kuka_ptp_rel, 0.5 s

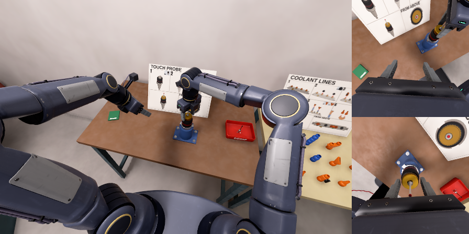R joints -9 60 42 70 -52 81 -172, 520 39 189, 0 0 -100, 75 -66 0, 54. L joints -28 4 -37 113 6 40 129, 451 240 269, 41 -29 -87, -58 -82 0, 70. Torso joints 535. Base. Head 10 50. Camera 48 15 744, 63 11 -77, 18 -98 0

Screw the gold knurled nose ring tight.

R: PTP_REL {A1 -0.38, A2 -0.26, A3 -0.92, A4 -0.02, A5 0.73, A6 -0.40, A7 4.62}
R: GRIP(34.4)
